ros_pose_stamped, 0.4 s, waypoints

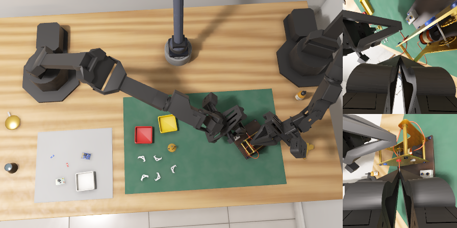R 324 192 77, 7 77 -63, 37 -61 -70, 0. L 371 211 103, 30 -77 -56, 38 64 -67, 0. Camera 530 -54 1071, -27 1 -96, 6 100 0
right_pose: {position: {x: 0.3243, y: 0.1918, z: 0.0769}, orientation: {x: -0.890, y: -0.156, z: -0.114, w: 0.414}}
right_gripper: {position: 0.0000}
left_pose: {position: {x: 0.3710, y: 0.2110, z: 0.1032}, orientation: {x: 0.113, y: 0.877, z: -0.409, w: 0.225}}
left_gripper: {position: 0.0000}

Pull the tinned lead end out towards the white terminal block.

right_pose: {position: {x: 0.3243, y: 0.1919, z: 0.0767}, orientation: {x: -0.890, y: -0.156, z: -0.114, w: 0.414}}
right_gripper: {position: 0.0003}
left_pose: {position: {x: 0.3690, y: 0.2136, z: 0.1055}, orientation: {x: 0.124, y: 0.869, z: -0.401, w: 0.263}}
